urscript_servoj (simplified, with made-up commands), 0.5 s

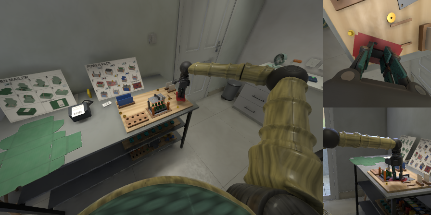R joints 109 56 64 94 99 77 -34, 801 -388 90, 6 1 -100, 93 -36 5, 29. Torso joints 563. Camera 130 -24 618, 71 -21 -67, -28 -96 0
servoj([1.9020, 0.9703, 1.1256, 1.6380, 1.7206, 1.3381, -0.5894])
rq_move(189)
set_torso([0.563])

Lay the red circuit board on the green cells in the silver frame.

servoj([1.9362, 0.9436, 1.1529, 1.6765, 1.7511, 1.3899, -0.9072])
rq_move(255)
